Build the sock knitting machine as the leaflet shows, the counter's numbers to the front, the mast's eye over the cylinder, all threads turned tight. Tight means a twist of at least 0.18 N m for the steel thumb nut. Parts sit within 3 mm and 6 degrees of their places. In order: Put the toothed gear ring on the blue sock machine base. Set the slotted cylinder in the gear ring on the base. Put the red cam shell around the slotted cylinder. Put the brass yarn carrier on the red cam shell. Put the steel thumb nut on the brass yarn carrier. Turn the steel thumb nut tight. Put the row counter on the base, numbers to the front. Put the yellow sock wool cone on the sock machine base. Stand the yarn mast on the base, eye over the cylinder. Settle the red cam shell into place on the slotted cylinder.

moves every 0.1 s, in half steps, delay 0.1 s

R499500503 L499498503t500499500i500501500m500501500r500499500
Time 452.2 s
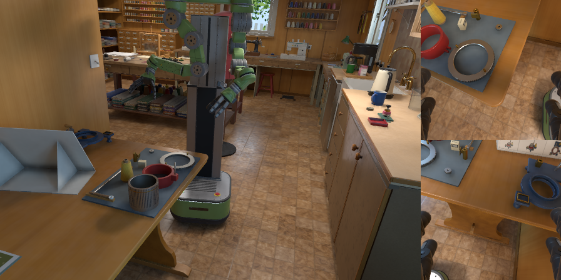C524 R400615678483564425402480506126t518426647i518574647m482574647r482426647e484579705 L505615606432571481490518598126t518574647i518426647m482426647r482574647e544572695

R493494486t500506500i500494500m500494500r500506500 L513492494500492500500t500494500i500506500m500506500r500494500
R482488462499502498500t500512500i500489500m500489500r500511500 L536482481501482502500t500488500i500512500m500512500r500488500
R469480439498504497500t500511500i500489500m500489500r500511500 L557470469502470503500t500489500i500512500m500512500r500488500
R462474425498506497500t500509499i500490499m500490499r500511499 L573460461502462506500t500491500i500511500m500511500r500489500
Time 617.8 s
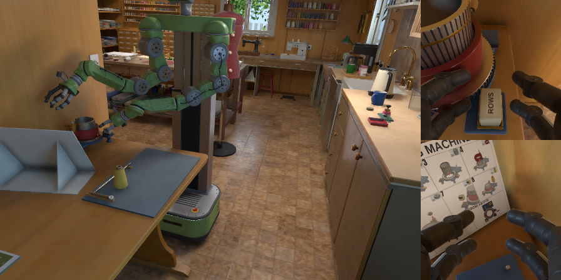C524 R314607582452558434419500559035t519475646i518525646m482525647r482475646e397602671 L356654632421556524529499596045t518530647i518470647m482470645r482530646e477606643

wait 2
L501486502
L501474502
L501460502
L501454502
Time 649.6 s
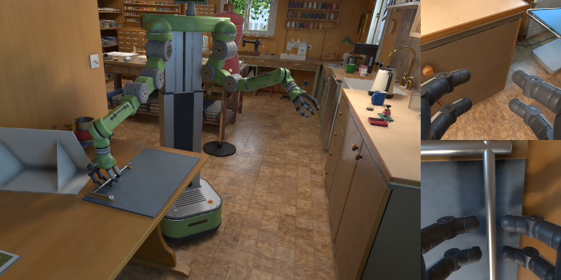C524 R394672513500600501405500531020t518482631i518518630m482518630r482482631e413589585 L631607598556557440426501432045t518530647i518470647m482470646r482530646e536593680

hold
R499498503
hold
Rt500505500i500495500m500495500r500505500
hold
Rt500505500i500495500m500495500r500505500
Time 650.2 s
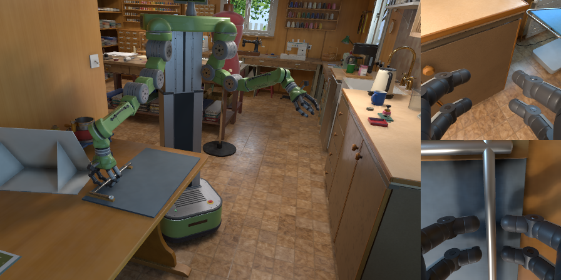C524 R393673513500600500405500530018t518483631i518517631m482517631r482483631e413589585 L631607598556557440426501432045t518530647i518470647m482470646r482530646e536593680

Rt500503500i500495500m500495500r500505500
Rt500503500i500495500m500495500r500505500
Rt500503500i500495500m500495500r500505500
Rt500500499i500497498m500497498r500503498
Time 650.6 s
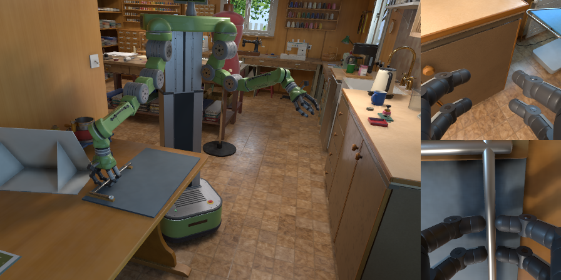C524 R393673513500600500405500531007t518489631i518511631m482511631r482489631e413589585 L631607598556557440426501432045t518530647i518470647m482470646r482530646e536593680

Rt500504496i500492494m500492494r500508494
Rt500507494i500487491m500487491r500513491
Rt500508495i500487492m500487492r500514491
R501496502
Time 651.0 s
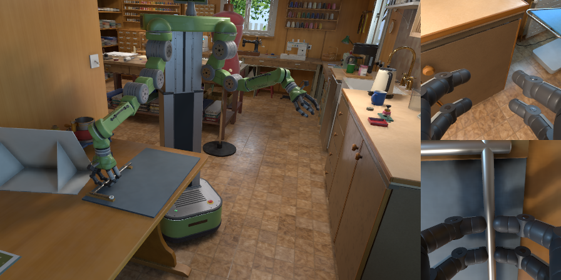C524 R394673513500600500405500531005t518489629i518510629m482510629r482490630e413589585 L631607598556557440426501432045t518530647i518470647m482470646r482530646e536593680

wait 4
R499494503
hold
hold
hold
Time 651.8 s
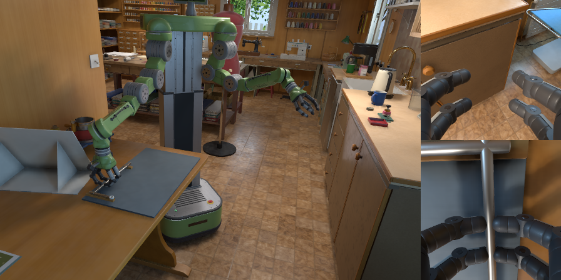C524 R393673513500600500405500531004t518489630i518509629m482510629r482490630e413589585 L631607598556557440426501432045t518530647i518470647m482470646r482530646e536593680

Lt500502500i500498500m500498501r500502501
Lt500513503i500488503m500487504r500513504
Lt500525503i500472503m500472503r500528503
Lt500537500i500463500m500463500r500538500
Li500468497m500468497r500532497
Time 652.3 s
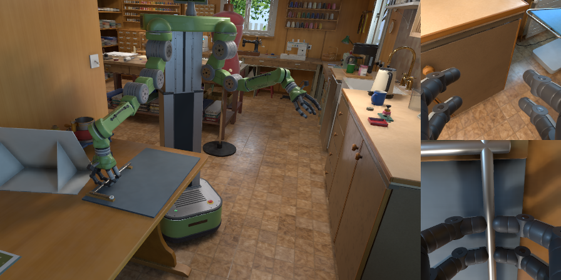C524 R393673513500600500405500531004t518489630i518509629m482510629r482490630e413589585 L631607598556557440426501432082t518549650i518451650m482452650r482548650e536593680

Lt500518496
Lt500508498
hold
Lt500501500
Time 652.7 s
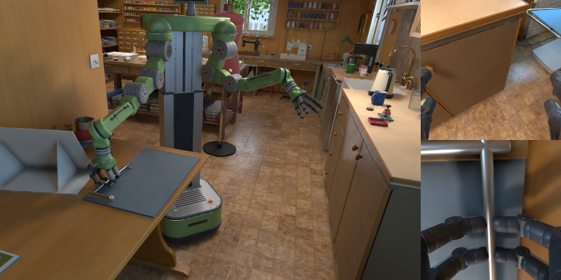C524 R393673513500600500405500531004t518489630i518509629m482510629r482490630e413589585 L631607598556557440426501432126t518574647i518426647m482426647r482574647e536593680

hold
R502488503 L495500489497508499500t500493500i500505500m500505500r500495500e504510495
R502476503 L484502462495522496500t500488500i500511500m500511500r500489500
R502456503496496501500 L469502436490536492500t500489500i500511500m500511500r500489500
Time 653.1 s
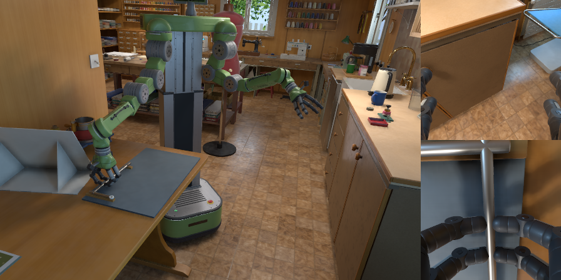C524 R393672513500600500405500531004t518489630i518509629m482510629r482490630e413589585 L630607596554557437424500435125t518570647i518429647m482429647r482571647e537593680

R504434502491488501500 L457504421484546491500t500491499i500510499m500510499r500490499
R508412504485478503500 L446506418483554492500t500494499i500510499m500510499r500490499
R516396506479468504500 L439504423481556493500t500495500i500511500m500510500r500490500
R528392506473460503500 L432502435479558494500t500495500i500512500m500512500r500489500
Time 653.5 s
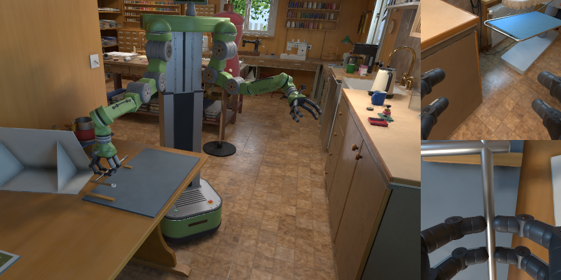C524 R394658513499600492402500520004t518489630i518509629m482510629r482490630e415590591 L620608579533547418407501463099t518558646i518444646m482444647r482556647e540596677

R539394505471456503500 L426504446479558497500t500493500i500512498m500512498r500488498
R551400504470456498500 L418504456478558500500t500492500i500512494m500511495r500489495
R564408506471454496500 L412504465479558502500t500492500i500513488m500512488r500488489
R574418506469454494500 L406504474479558502500t500492499i500512486m500513486r500487486
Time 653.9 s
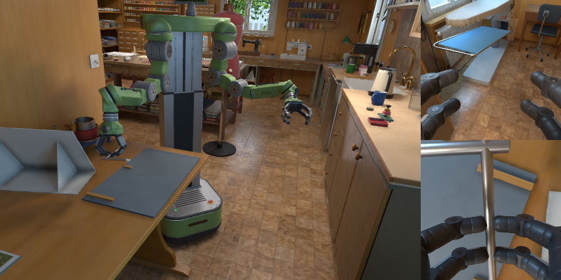C524 R403637513503596471400500490004t518489630i518509629m482510629r482490630e419592604 L603609567498535406400500502075t518550647i518459643m482458643r482542643e544599674

R582426508470454491500 L399504486479556504500t500492495i500511490m500511489r500489489
R587436512471454488500 L394506496481556508500t500491491i500510495m500511495r500490494
R593442513472454487500 L391506506484556508500t500490488i500508499r500492498
R598452517474456483500 L391502513484554508500t500488489
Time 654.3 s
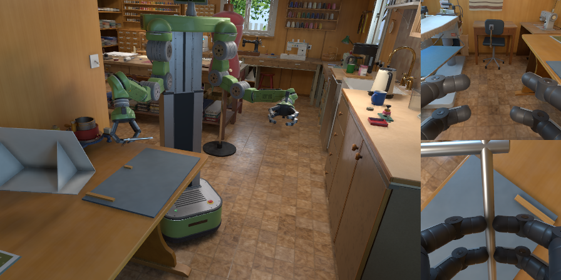C524 R420623515520587455409500459004t518489630i518509629m482510629r482490630e423594613 L582610564462522410408500539049t518538640i518473631m482473631r482528631e546601671

R600458520476456482500 L390504523485550510500t500490493
R600464524478456481500 L392504529488548511500t500492497m500501500
R600466527477458479500 L392504533488546511500t500503502i500503499m500504499r500497499
R600470532480460477500 L395502537491544511500t500494496i500513494m500513494r500487494
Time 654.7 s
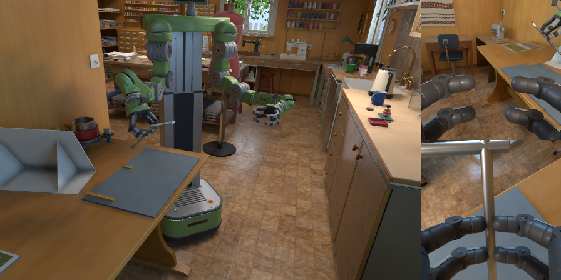C524 R441614518544575451425500434004t518489630i518509629m482510629r482490630e426596619 L559610569433511426426500567033t518526631i518477631m482477631r482523631e545602669

R601474536483460478500 L400504540491540511500t500498498i500501499m500502499r500498499
R600476539484460477500 L413504539492534510500t500495499i500496501m500496501r500503502
R600480542486462476500i500489494 L432502531496526508500m500493503
R599480544488462474500 L457500522498518504500t500499501
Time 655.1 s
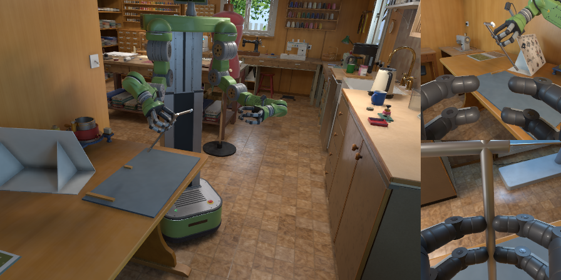C524 R462609526567561457445501416004t518489630i518509629m482510629r482490630e428598624 L540611576417501445445500583028t518523630i518480630m482480630r482520630e541604669

R597480548489462476500 L479500512
R595482552491462475500 Lr500501500
R594482555492462474500
R591482557494462473500
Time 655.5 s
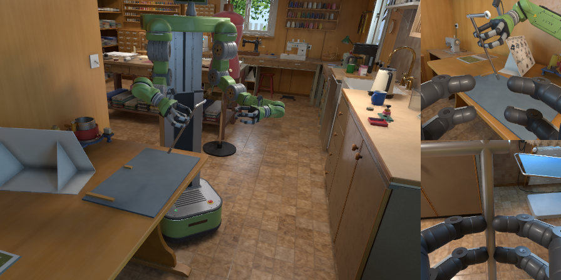C524 R482605536585546473469501405004t518489630i518509629m482510629r482490630e430600626 L535611578414500449449500586030t518523631i518477630m482477630r482523631e540604669

R589480561495464474500
R588480564497464473500e515532490 Le502518496
R587476565498462472500 Le502518496
R583474567501462473500
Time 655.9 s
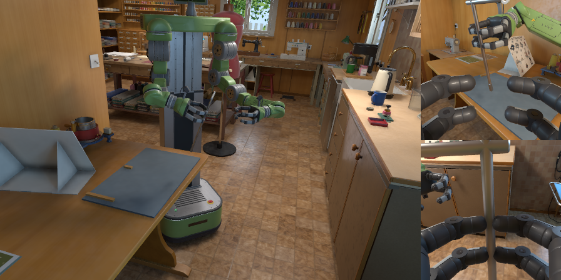C524 R501601548596529494494501400004t518489630i518509629m482510629r482490630e433603626 L535611578414500449449500586030t518523631i518477630m482477630r482523631e540605669

R582472568502462474500
R577470569504464473500
R572470568504464473500
R562470560504468478500
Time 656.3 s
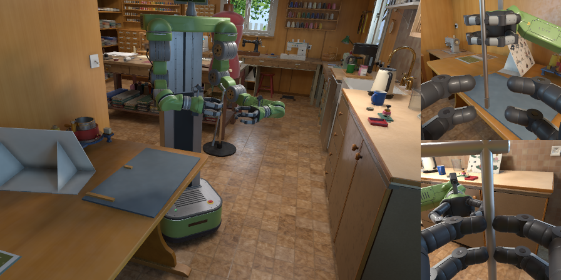C524 R517595563597511519519502402004t518489630i518509629m482510629r482490630e437605624 L536611578414500449449500586030t518523631i518477630m482477630r482523631e540606669

R548474547505474482500
R530482531505484489500
R513490516
R502496506501498497500
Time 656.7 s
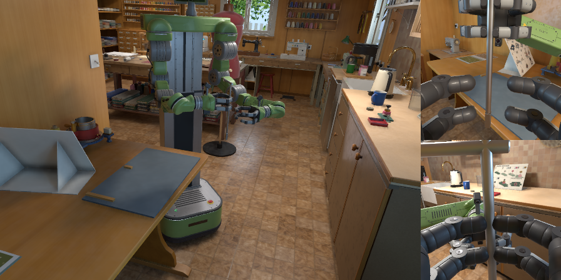C524 R526591571594501534534502406004t518489630i518509629m482510629r482490630e441605621 L536611578414500449449500586030t518523631i518477630m482477630r482523631e540606669

hold
hold
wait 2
R497500502 L502498503
hold
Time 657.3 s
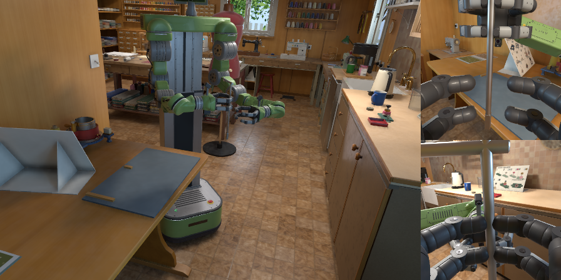C524 R526591571594500535535501406004t518489630i518509629m482510629r482490630e441605621 L536611578414500449449500586030t518523631i518477630m482477630r482523631e540606669

hold
L499500503
hold
L498498501
L484498494
L468498485
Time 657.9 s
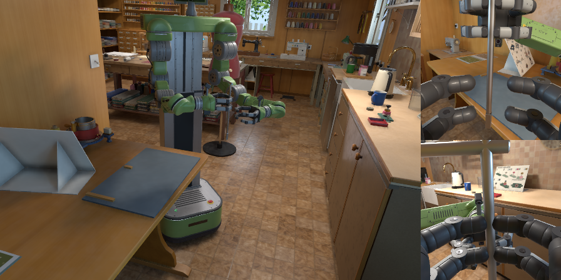C524 R525591571594500535535501406004t518489630i518509629m482510629r482490630e441605621 L536611578414500449449500586030t518523631i518477630m482477630r482523631e540606669

L453498476
L446498469498500501500
L446498469
L453498473
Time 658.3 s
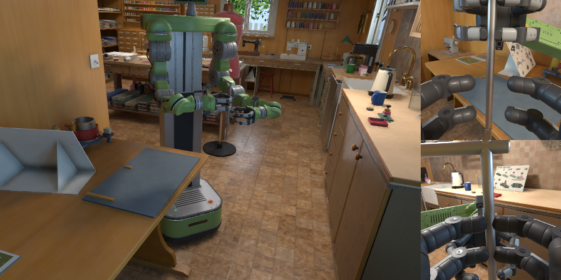C524 R525591571594500535535501406004t518489630i518509629m482510629r482490630e441605621 L528611573414500450450500586030t518523631i518477630m482477630r482523631e537607668

L471498486
hold
hold
hold
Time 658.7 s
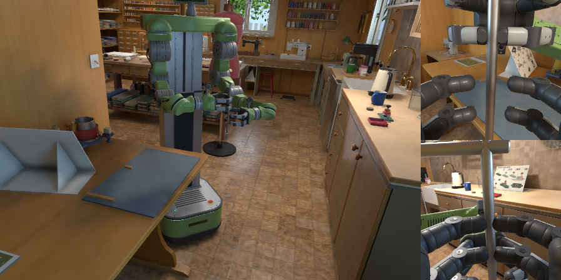C524 R525591571594500535535501406004t518489630i518509629m482510629r482490630e441605621 L521611569414499450450500586030t518523631i518477630m482477630r482523631e536607667

Lt500497500i500502500m500502500r500497500
Lt500495500i500505500m500505500r500495500
Lt500495500r500495500
Li500505500m500505500r500495500
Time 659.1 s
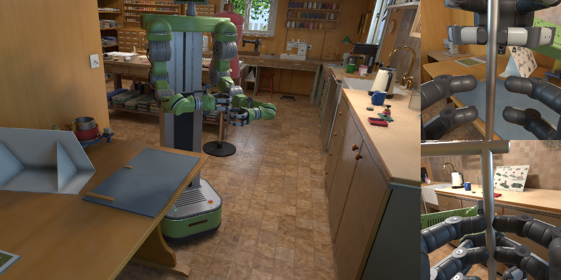C524 R525591571594500535535501406004t518489630i518509629m482510629r482490630e441605621 L522611570414499449449500586024t518519631i518480630m482480630r482520631e536607667

Lt500498500i500505500m500505500r500495500
Lt500498500i500505500m500505500r500495500
Lt500497500i500505500m500505500r500495500
Lt500496500i500505500m500505500r500495500
